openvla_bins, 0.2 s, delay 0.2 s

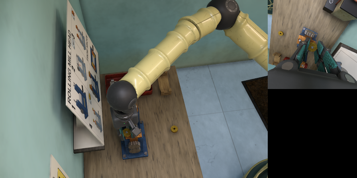R -26 147 1026, 4 55 83, -97 22 -11, 25. Camera 1143, -4 -55 -84

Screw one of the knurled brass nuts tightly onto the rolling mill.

128 128 128 129 142 152 36
